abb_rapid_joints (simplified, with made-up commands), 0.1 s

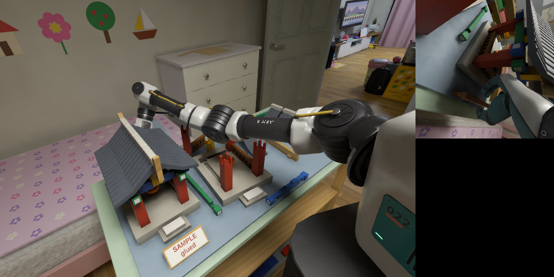R joints 66 54 45 75 -106 -132, 536 -592 82, 55 -4 -83, -11 99 -12, 33, tips 15 23 124, 24 71 125, 6 71 126, -10 40 66, -21 39 59. Torso joints 183. Base. Camera 387 84 545, -16 -82 -55, -97 23 -7
MoveAbsJ [66.1,53.7,45.1,74.5,-106.4,-132.1], v10, fine, tool0;
g_MoveTo 33.3;
Set_thumb [14.8,22.7,124.1];
Set_index [23.6,71.0,124.9];
Set_middle [6.1,70.9,125.6];
Set_ring [-9.9,40.3,65.7];
Set_little [-21.3,38.7,59.1];
Set_torso [183.4];
Set_base [0.0,0.0,0.0];

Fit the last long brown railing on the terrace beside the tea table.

MoveAbsJ [67.9,52.2,40.1,71.5,-105.5,-135.6], v200, fine, tool0;
g_MoveTo 33.5;
Set_thumb [15.4,22.8,124.2];
Set_index [23.6,71.1,124.9];
Set_ring [-9.9,40.3,65.8];
Set_little [-21.3,38.8,59.4];
Set_base [0.0,-0.1,0.0];
